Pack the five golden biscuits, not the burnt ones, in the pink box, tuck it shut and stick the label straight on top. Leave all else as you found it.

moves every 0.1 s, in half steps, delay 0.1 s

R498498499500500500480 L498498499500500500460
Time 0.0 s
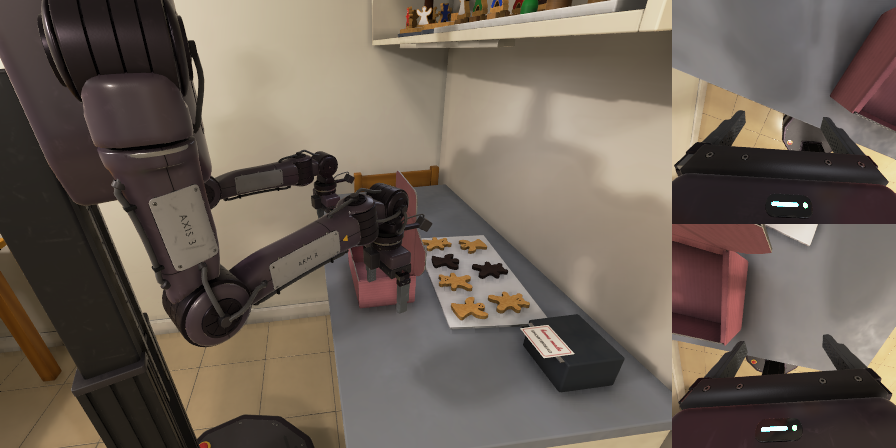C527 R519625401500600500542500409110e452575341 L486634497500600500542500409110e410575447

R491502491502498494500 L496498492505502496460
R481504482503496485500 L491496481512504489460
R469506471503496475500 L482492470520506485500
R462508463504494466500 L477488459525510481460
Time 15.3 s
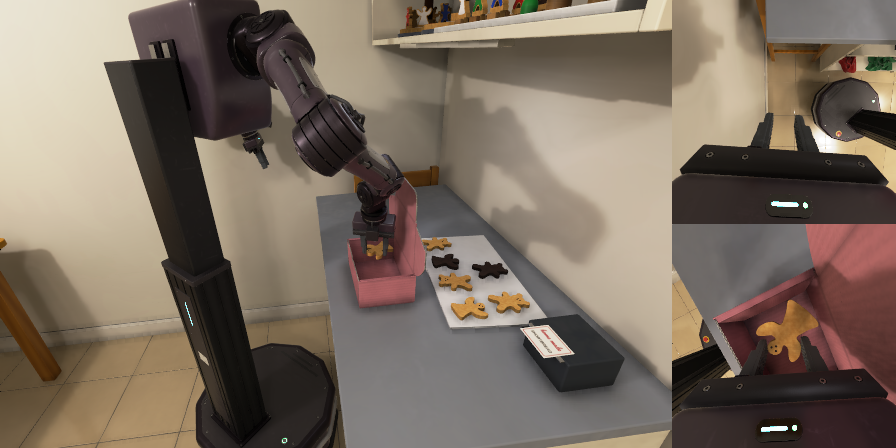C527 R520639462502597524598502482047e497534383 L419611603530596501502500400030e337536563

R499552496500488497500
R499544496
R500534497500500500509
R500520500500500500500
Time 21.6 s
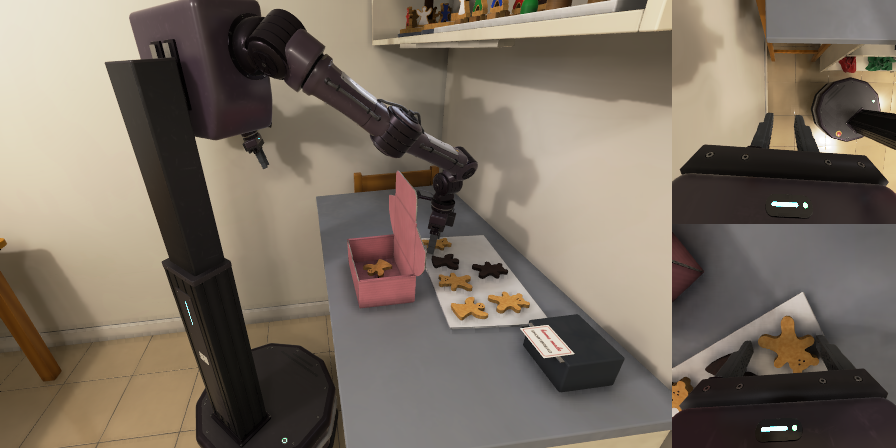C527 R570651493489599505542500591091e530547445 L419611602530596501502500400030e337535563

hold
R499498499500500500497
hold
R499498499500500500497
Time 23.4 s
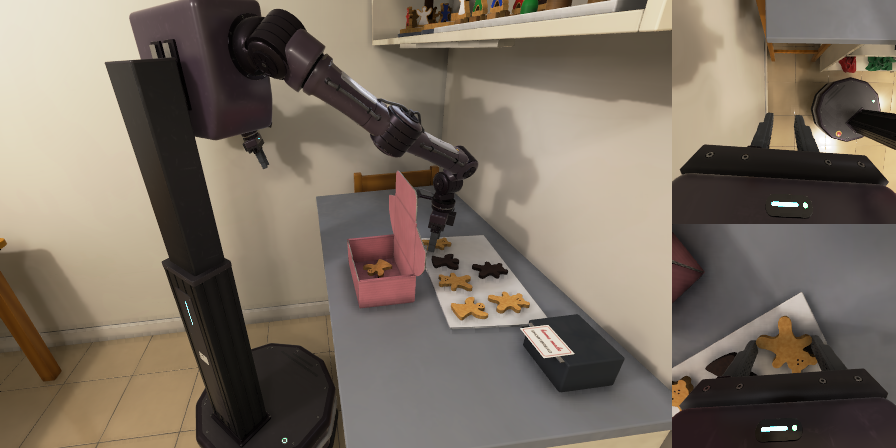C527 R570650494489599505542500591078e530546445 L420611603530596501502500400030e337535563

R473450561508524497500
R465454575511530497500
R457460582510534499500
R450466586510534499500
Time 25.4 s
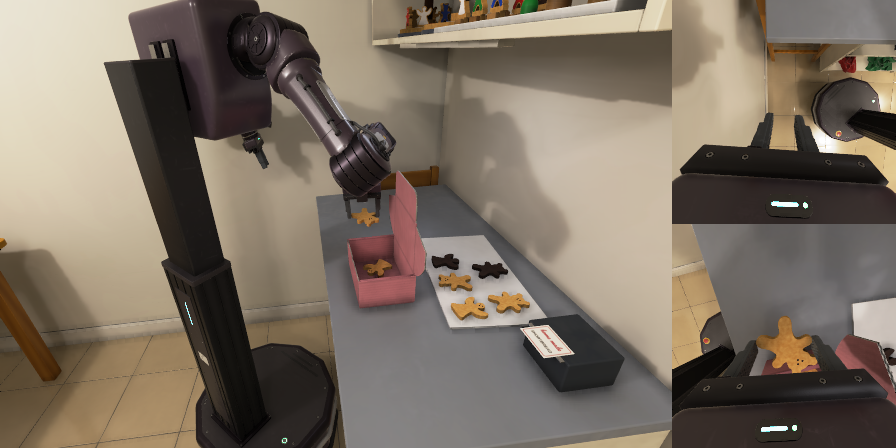C527 R514623493505597523600497491078e507550401 L419611603530595500502500400030e337535563

R514516393492534506500
R516522394492534506500
R519528397490532504500
R520538401492522503500
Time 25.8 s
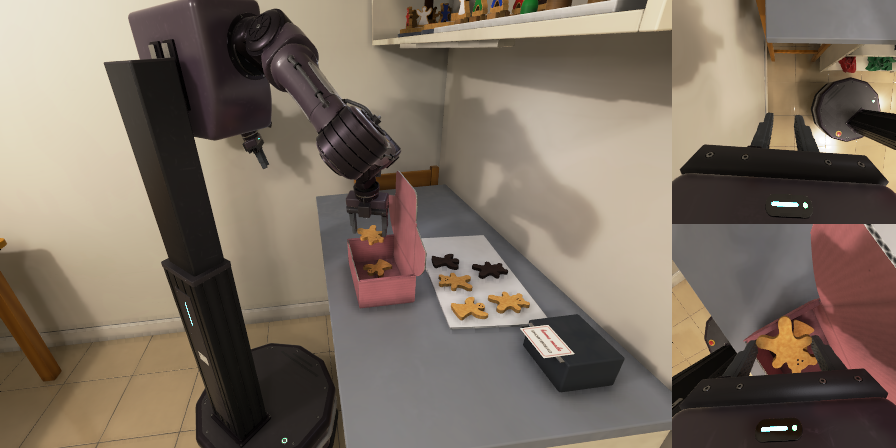C527 R518627467505599515593501463078e501534384 L419611602530595501502500400030e337536563

R520548407496510501500
R520560418
R517568432
R510564456
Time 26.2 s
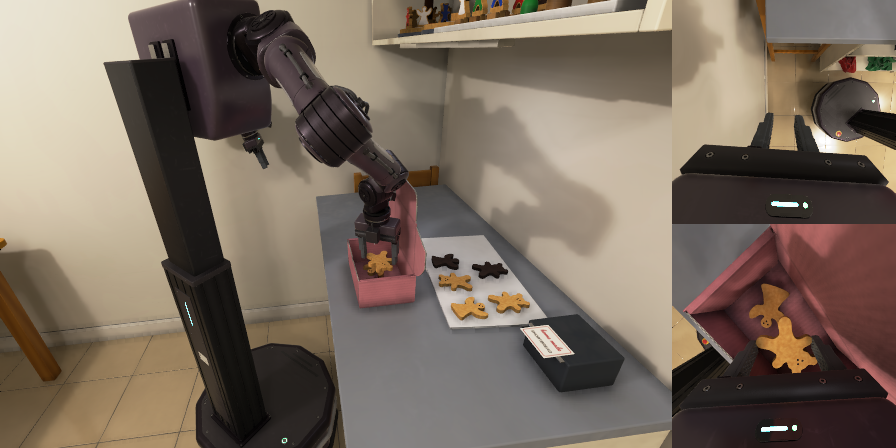C527 R523639448505599511590500456078e496530380 L419611602530595501502500400030e337536563

R506554477
R503542489
R500532494499500499509
R500516497
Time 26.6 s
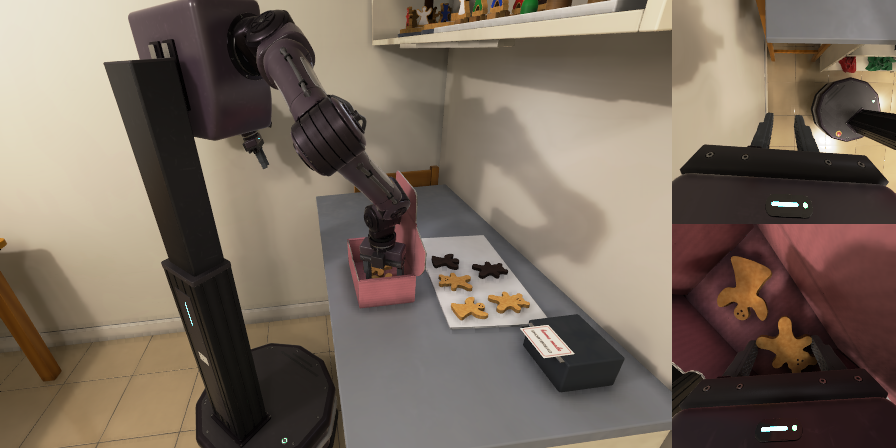C527 R524651443505599511590500456078e494534382 L420611603530596501502500400030e337536563

R499504499
hold
hold
hold
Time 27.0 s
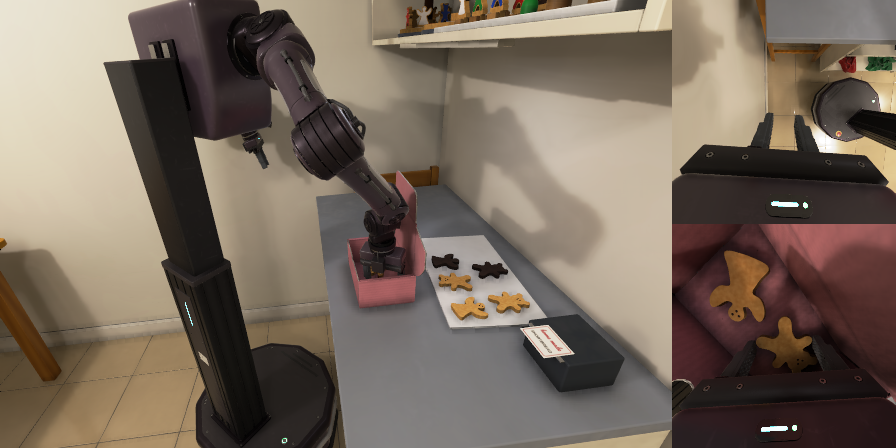C527 R524652443506599511590500456087e494535382 L419611602530596501502500400030e337536563

hold
hold
R497484497
R497466497
R497446494501502501500
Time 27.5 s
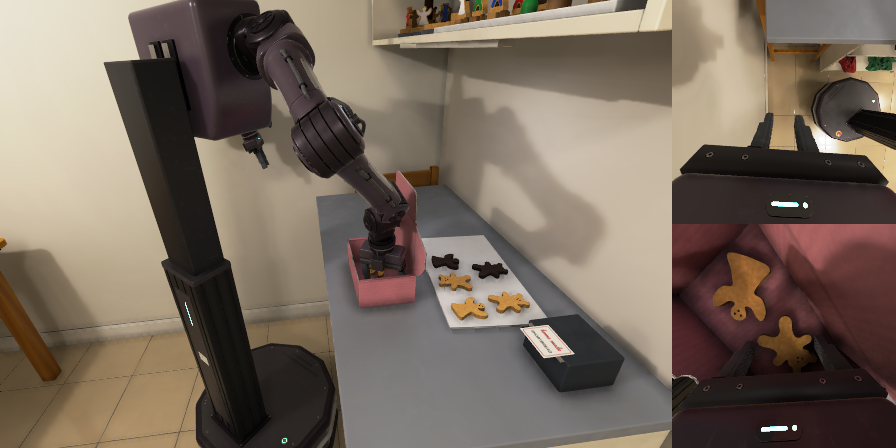C527 R524650443506599511590500456087e494534382 L419611603530596501502500400030e337536563

R493430493503506503500
R483418486506508503500e446468472
R477410475508510503506e380498473
R473416456506510503500e342524488
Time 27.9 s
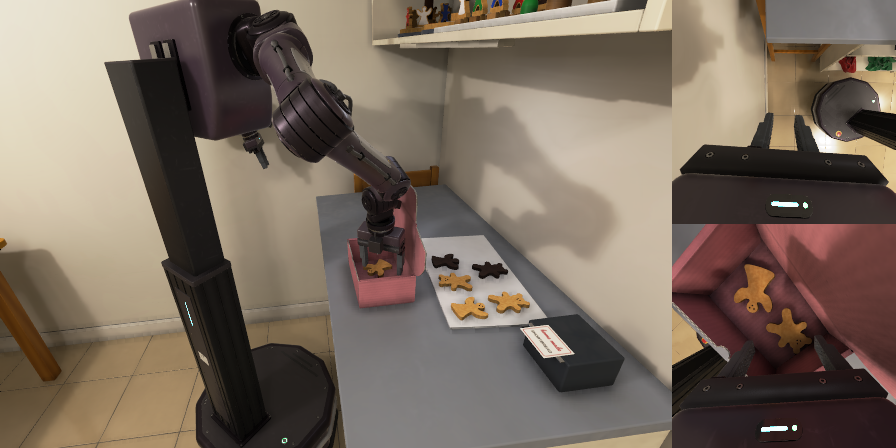C527 R521631440504599515587504451087e481526375 L420611603530596501502500400030e337536563

R472430441506506503500e344534511
R483452424e377526521
R502470411503500503500e422516521
R530486411503498503500e469526520
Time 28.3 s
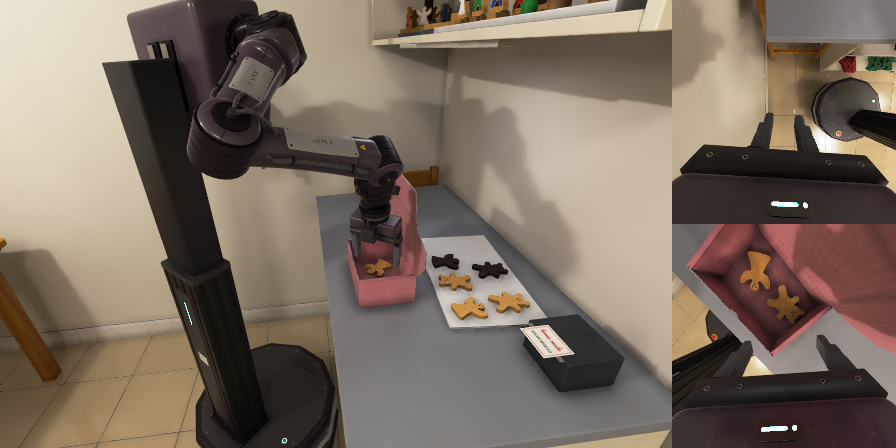C527 R518620427504598517586506449093e458530377 L419611602530595501502500400030e337536563

R557498418501494501500e517526509
R574504429500490500500
R585506438499488499500
R591512449497484497500
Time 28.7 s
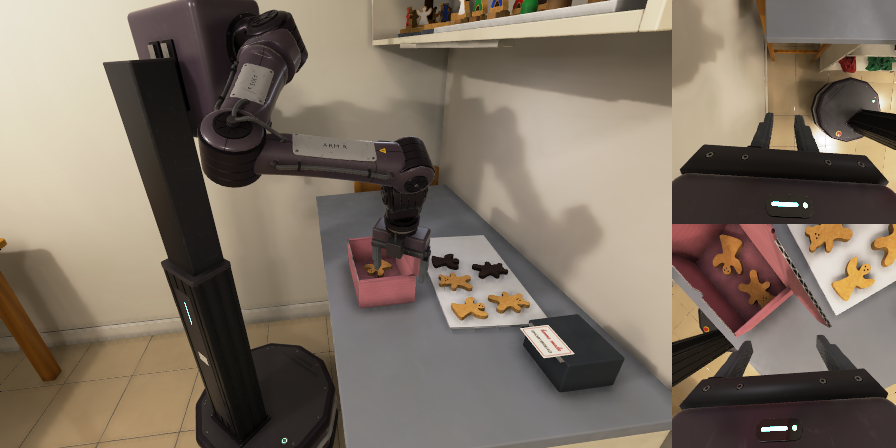C527 R531619410502598519589507454093e459534378 L419611602530596501502500400030e337536563

R595514459496480496500
R595520470493476496500
R593526483493472496500
R589536504494472494500
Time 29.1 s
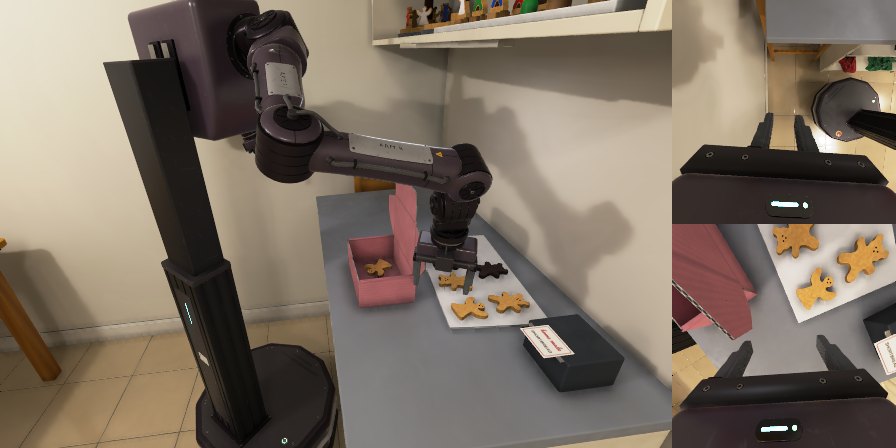C527 R555624402501599515596503472093e486533379 L420611602530596501502500400030e337536563

R581544524494474494500
R565548543496484496500
R551552554e568516543
R532548547499500499500
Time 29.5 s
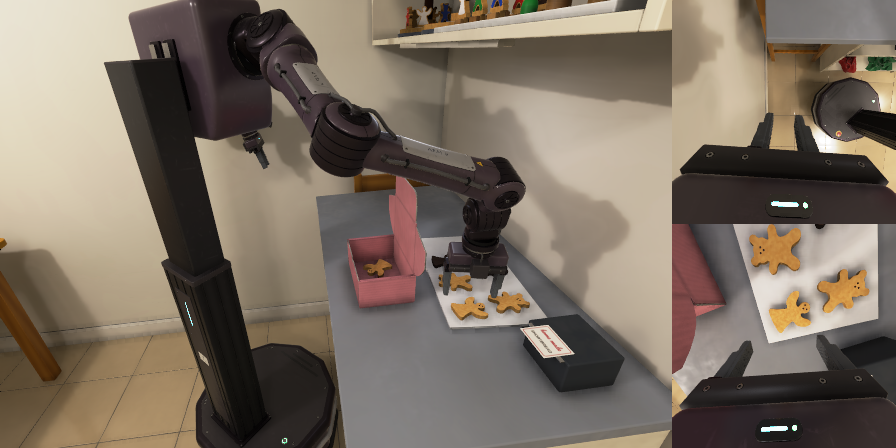C527 R570636411501599513599501484093e504536387 L420611602530596501502500400030e337536563

R517536534
R504522518
hold
hold
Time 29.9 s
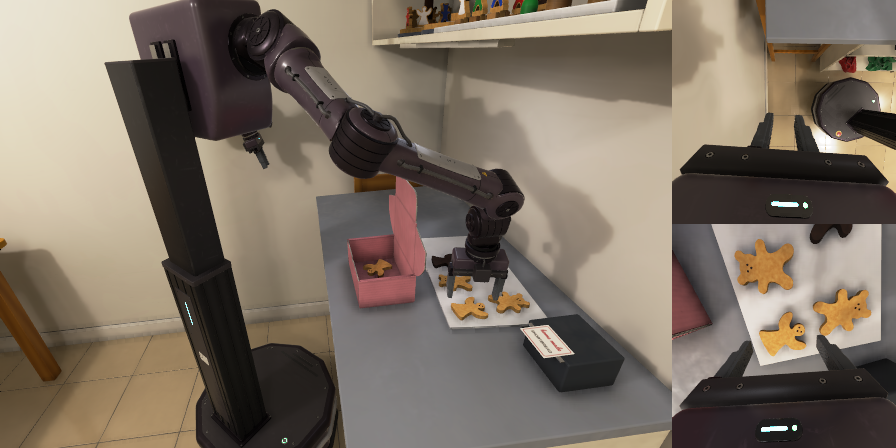C527 R573641416502599512599500484093e508538391 L420611602530596501502500400030e337536563

hold
hold
R499498501
hold
hold
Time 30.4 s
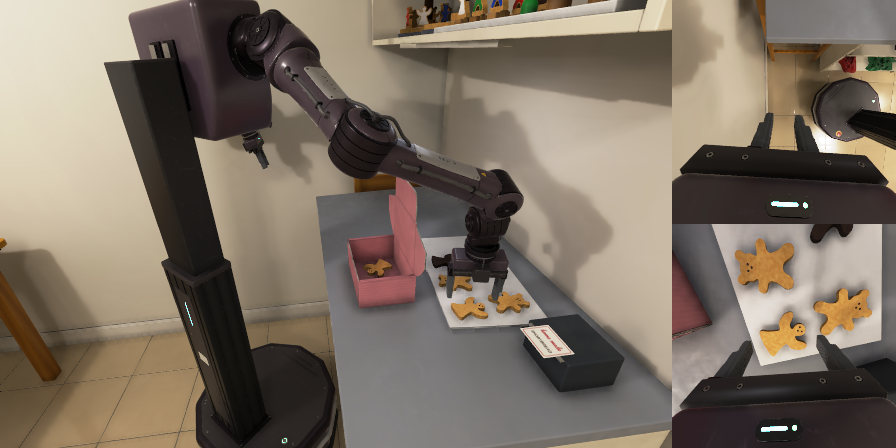C527 R573641416502599512599500484093e508539391 L420611602530596501502500400030e337536563

R496498501
hold
hold
R496514499
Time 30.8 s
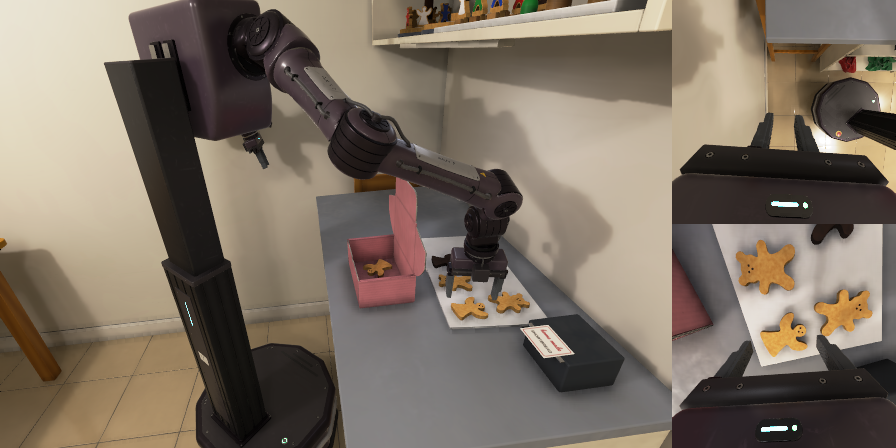C527 R573641416502599512599500484093e507539391 L420611602530596501502500400030e337536563

R493530499500498500500
R493532499
R496528499499498499500
R497526500
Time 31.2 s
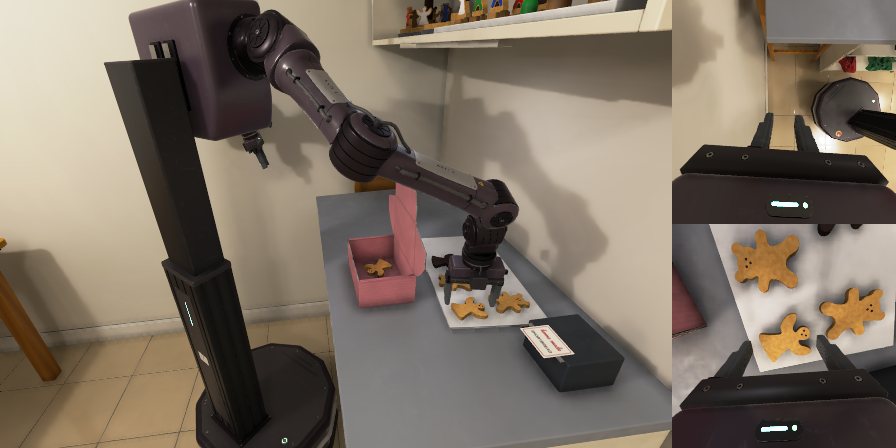C527 R572648416502599512599500486093e508541394 L420611602530596501502500400030e337536563

R497522500
R497510500
hold
R499498499
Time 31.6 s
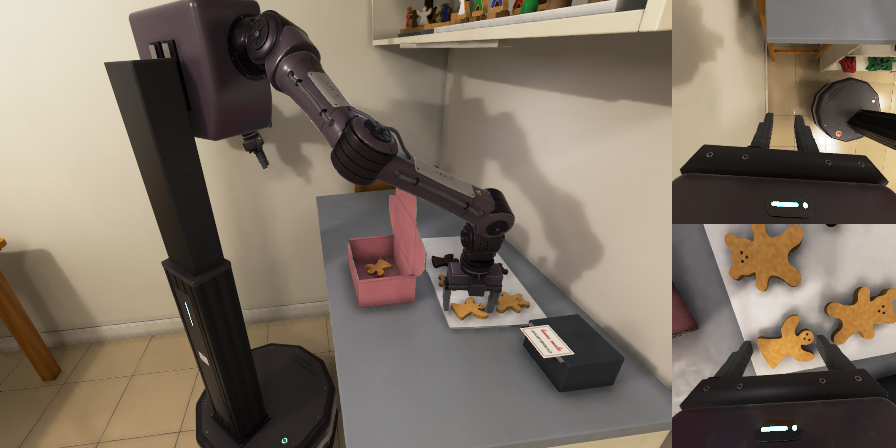C527 R572651416502599512599500486093e508543395 L420611602530596501502500400030e337536563

R499498499500500500497
hold
hold
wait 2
R497498500500500500497
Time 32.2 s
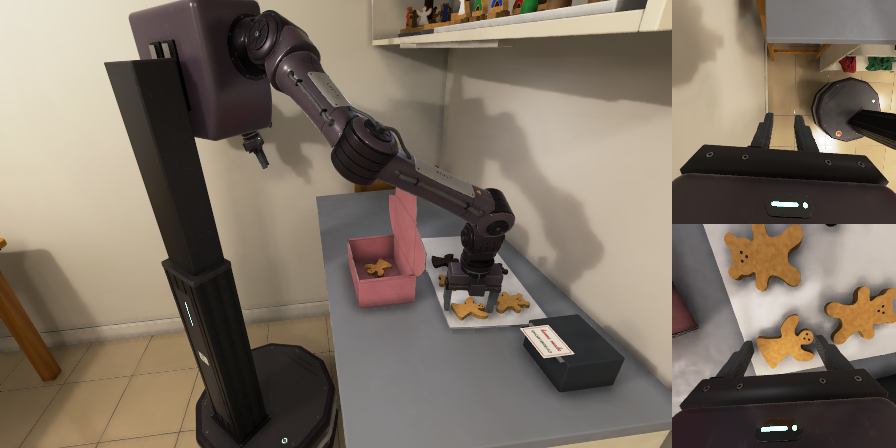C527 R572651416502599512599500486090e509543395 L420611602530596501502500400030e337536563

hold
R499498499501500499497
hold
R497498500500500500497
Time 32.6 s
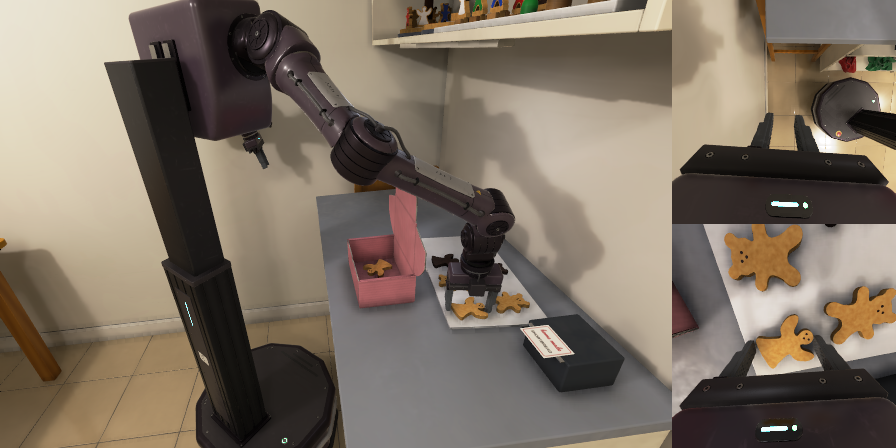C527 R572651416502599512599500486084e508543395 L420611602530596501502500400030e337536563

hold
R499498499500500500497
hold
R497500500500500500497
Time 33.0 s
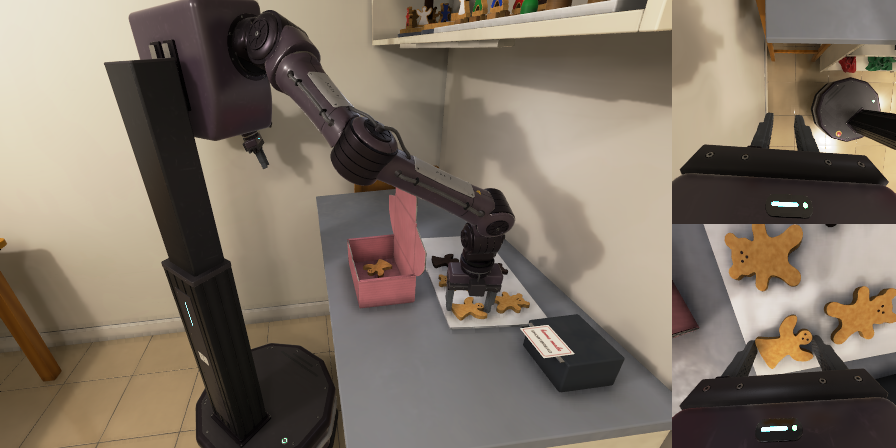C527 R572651416502599512599500486079e509543395 L420611602530596501502500400030e337536563

hold
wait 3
R496482499
R493464496501502501500
R486446486501508504500
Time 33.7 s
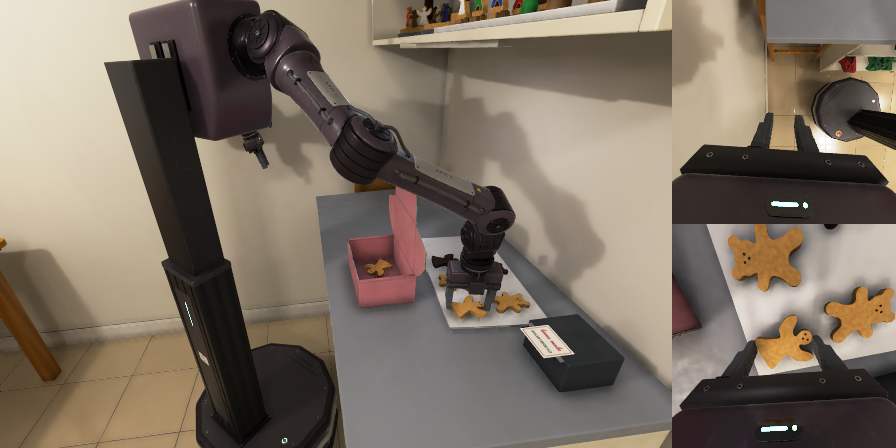C527 R571647416501599512599500485079e508541393 L420611602530596501502500400030e337536563

R473438476504516510500
R453440462507524513500
R436448450507528516500
R424462446506528517500
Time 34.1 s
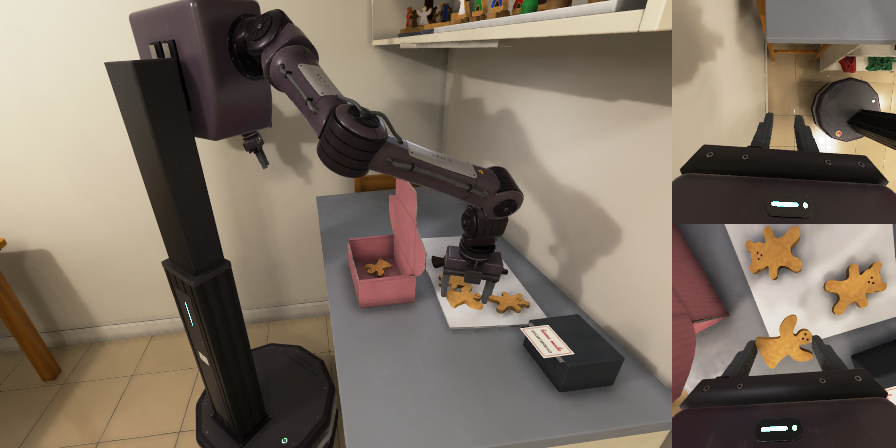C527 R562635408495599516595510469079e500535385 L420611602530596501502500400030e337536563

R417474448504526516500
R407482457501524513500
R401486474501520510500
R404486506501518507500
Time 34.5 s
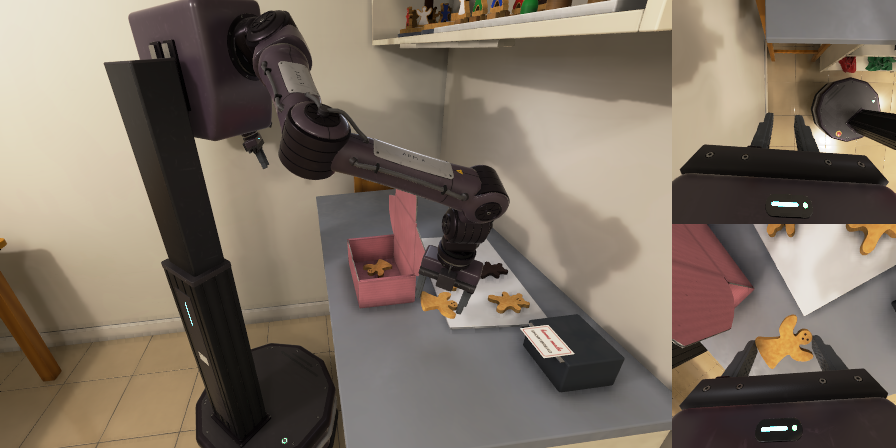C527 R543630399489597520586520453079e484533378 L420611602530596501502500400030e337536563

R411484535500514506500
R426482562497512503500
R440484579497508500500
R452486588499504499500e458518511
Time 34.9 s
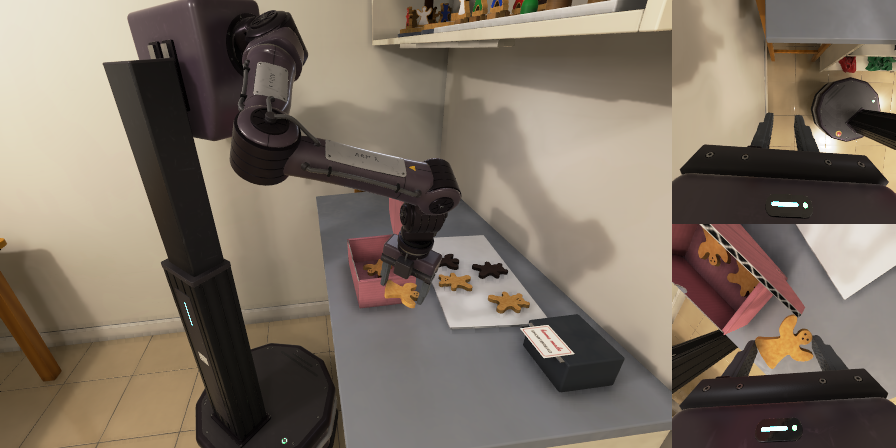C527 R528627409489597520581520445079e471533377 L419611602530596501502500400030e337536563

R460488590499502496500
R472492593499500493500
R479498595497498492500
R491514590494494489500
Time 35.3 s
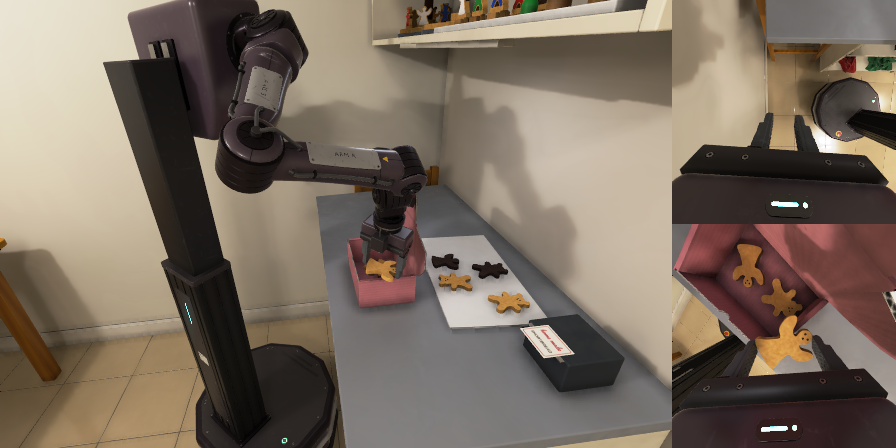C527 R519625432494598517581515444079e465539380 L419611602530596501502500400030e337536563

R506536579493490484500
R518562547494488483500
R523580514493488484500
R517574497496492490500
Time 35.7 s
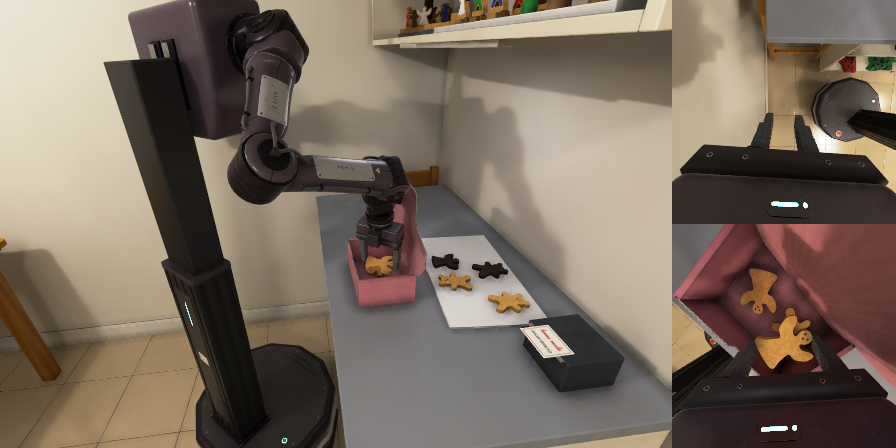C527 R522636444503599512586504450079e467545384 L419611603530596501502500400030e337536563

R508560494
R503546494
R501532496499500499509
R500516497
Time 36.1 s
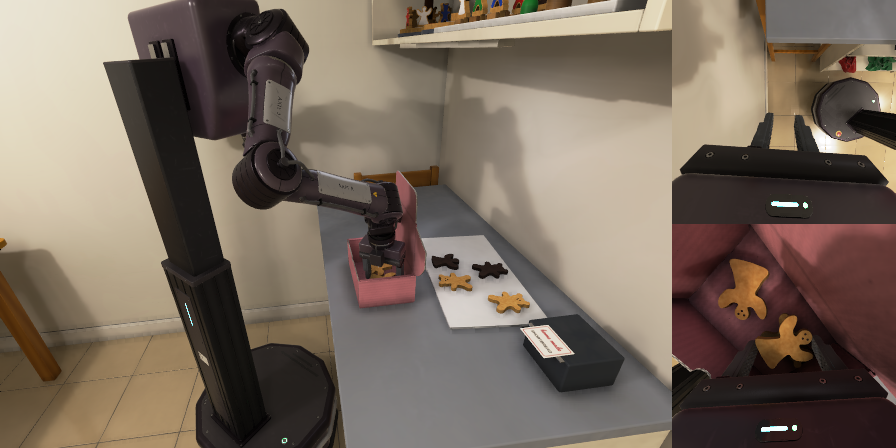C527 R524648443505599511588500452079e468548387 L419611602530596501502500400030e337535563

hold
hold
hold
hold
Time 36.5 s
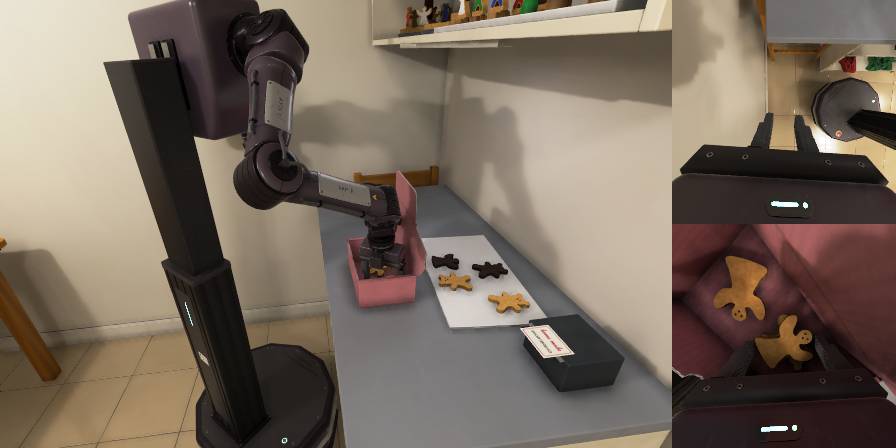C527 R524649443506599510588500452088e468549387 L419611603530596501502500400030e337536563

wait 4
R501502496
hold
hold
hold
R499480499
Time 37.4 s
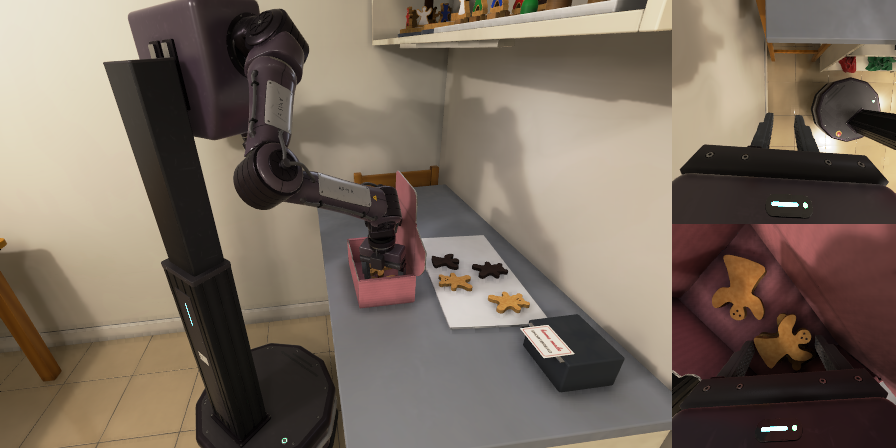C527 R524650443506599510588500452088e469549387 L419611603530596501502500400030e337536563

R497460497
R492436494501502501500
R487418490499504504500
R483408477497506506500
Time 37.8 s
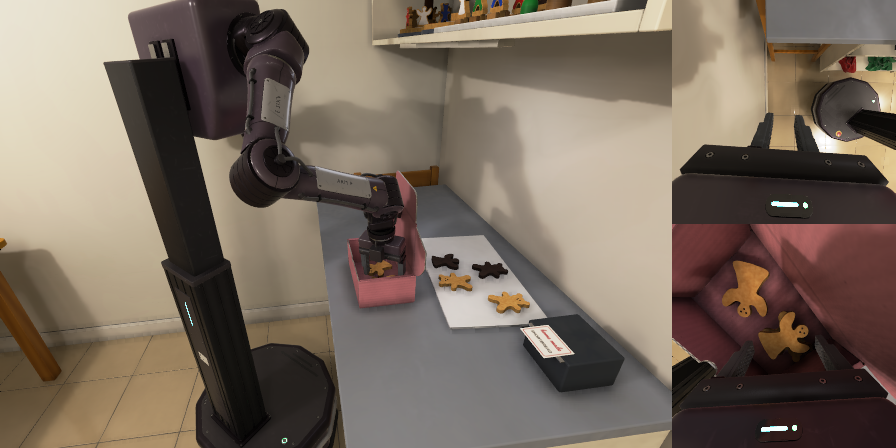C527 R523639442505599510587500451088e467545384 L419611603530596501502500400030e337536563

R483406463497508506504
R490418439496510504500
R502436417496508504500
R520462404497508506500
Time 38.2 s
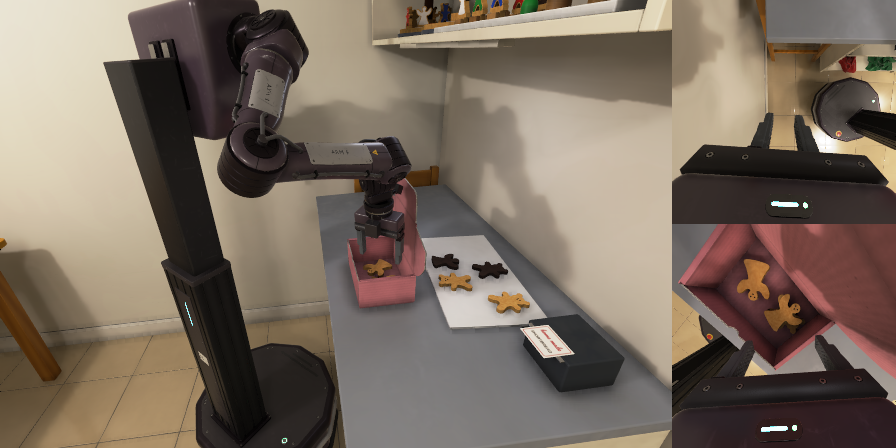C527 R521622434503600508584501446088e464539380 L419611603530596501502500400030e337536563

R537484401499508504500
R551498404499506501500
R561506408500506500500
R569514417501506499500
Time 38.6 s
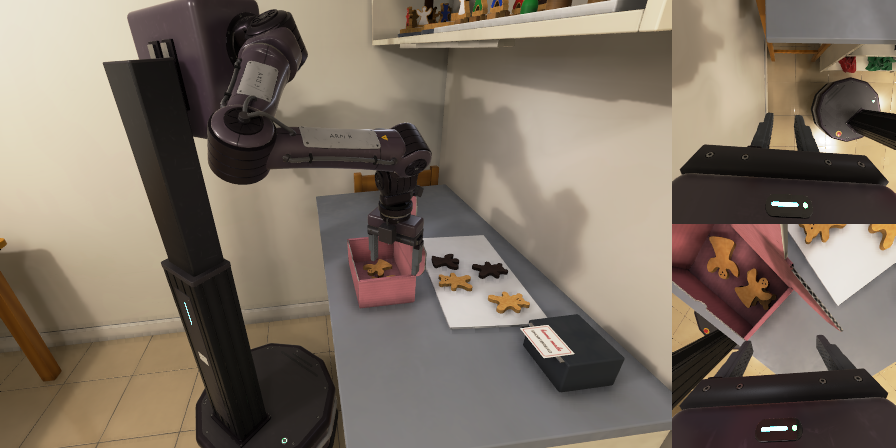C527 R528616414501600506581503442092e464533377 L419611602530595501502500400030e337536563

R578520428500506497500
R588526446500506497500
R595530465503506497500
R600530487503506494500
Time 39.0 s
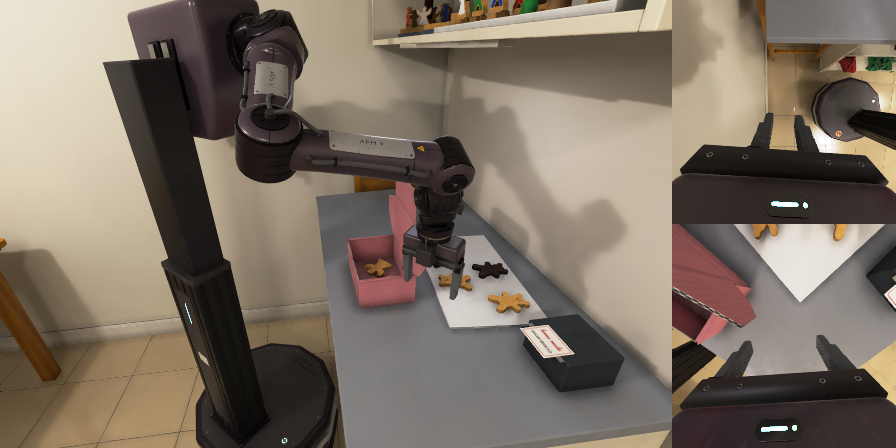C527 R545621398502600507578503438092e475533377 L419611602530595501502500400030e337536563

R599532509504504493500
R596532528504504493500
R595532541506504492500
R590530551507504490500
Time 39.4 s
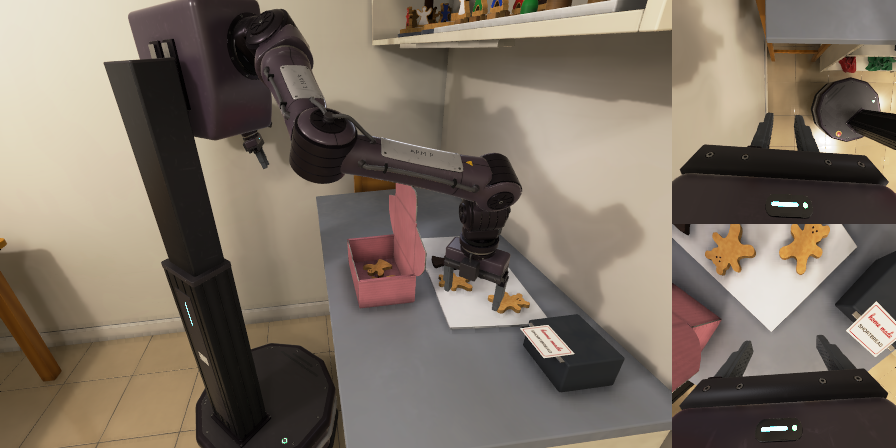C527 R571629401507599511576502435092e499537385 L420611602530596501502500400030e337536563

R585530557507504490500
R581530561507502490500
R573530560507502490500
R556526548504502493500
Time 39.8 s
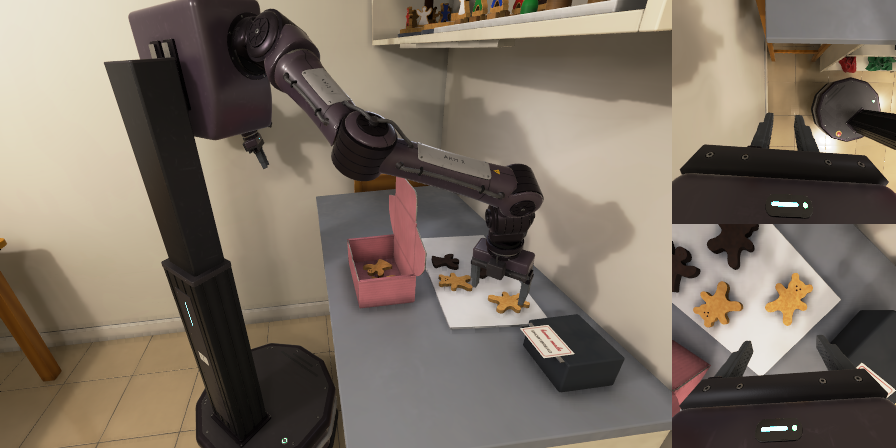C527 R590637414514598517575501434092e513542398 L420611602530596501502500400030e337535563

R535522535
R516512518
hold
hold
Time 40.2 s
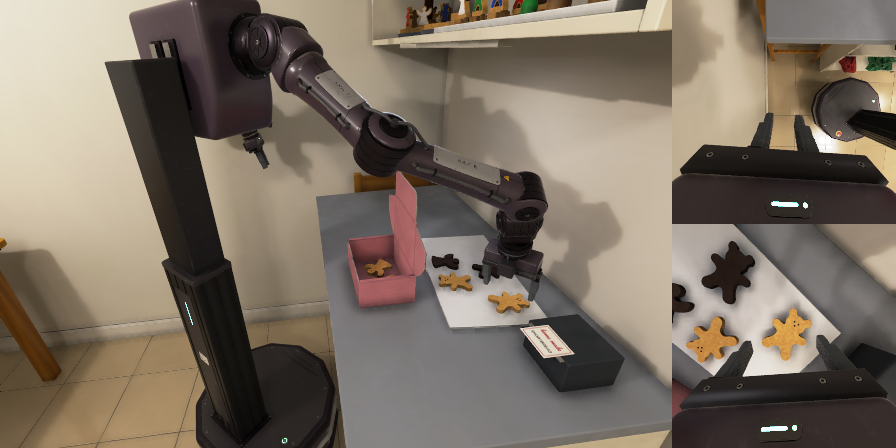C527 R597641420516597518574500433092e518543405 L420611602530596501502500400030e337535563

hold
hold
hold
hold
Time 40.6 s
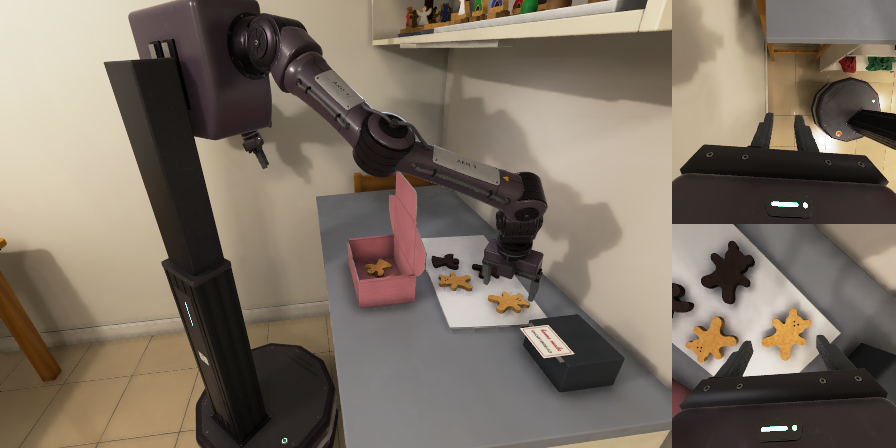C527 R597641420516597518574500433092e518543405 L420611602530596501502500400030e337535563

hold
hold
R496496501
R496496501
hold
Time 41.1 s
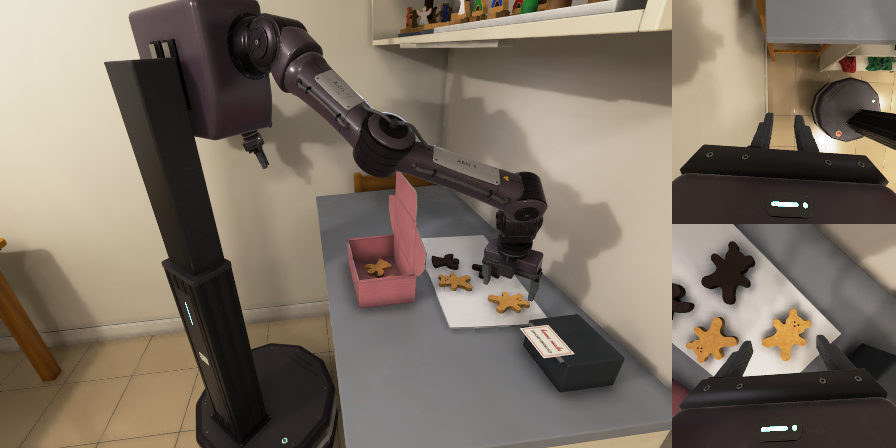C527 R597641420516597518574500433092e518543405 L420611602530596501502500400030e337535563

hold
R497514500501504499500
R497530500501506499500
R496532501500504500500
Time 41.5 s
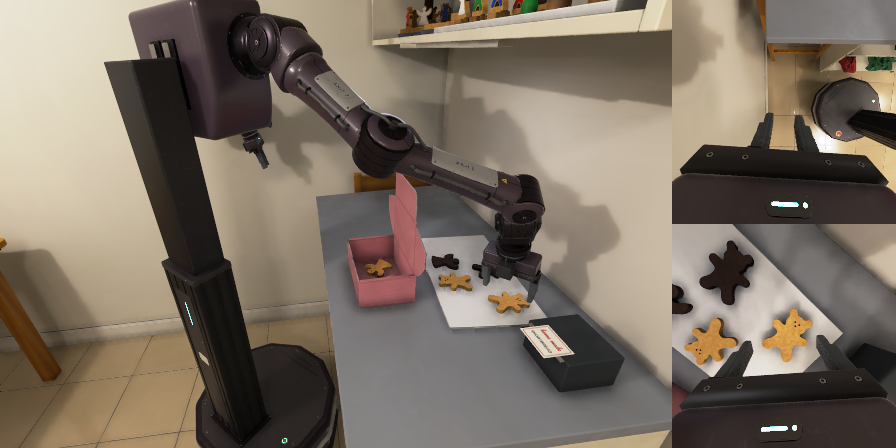C527 R596645420516597518573500431092e518545406 L420611602530596501502500400030e337535563

R497526500499502499500
R497524500499502499500
R497522500
R499512499
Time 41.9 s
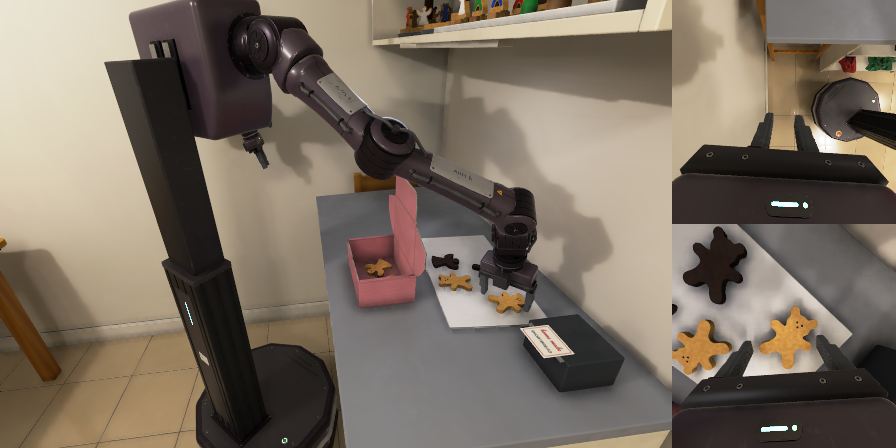C527 R596651420517597517572500430092e519546411 L420611602530596501502500400030e337535563

hold
hold
R497496500500500500497
hold
hold
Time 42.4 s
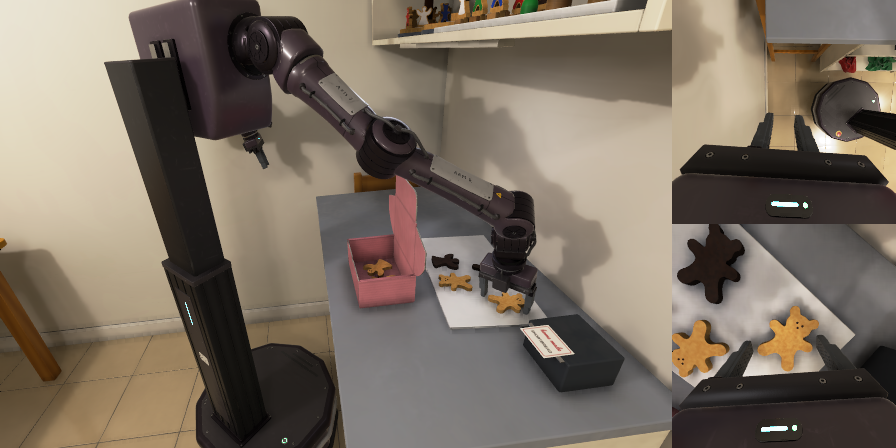C527 R596651420517597517572500430092e520546411 L420611602530596501502500400030e337535563

hold
R497498500500500500497
hold
R497498500500500500497
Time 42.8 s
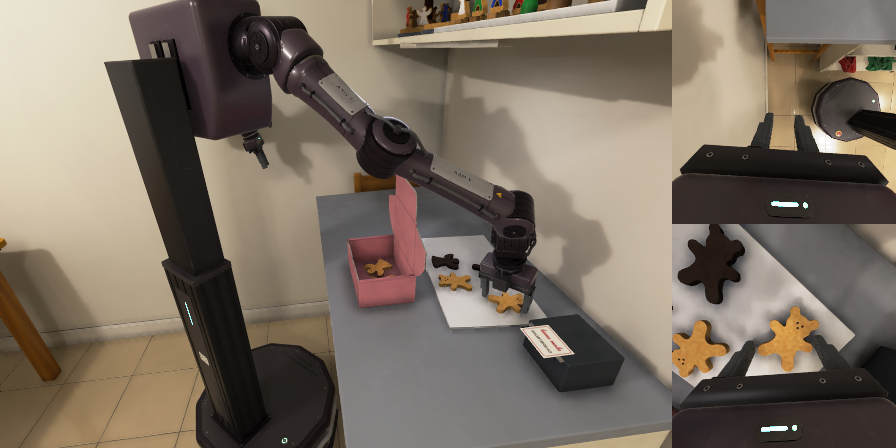C527 R596651420517597517572500430086e520546411 L420611602530596501502500400030e337535563

hold
R499498499500500500497
hold
R497496500501500499497
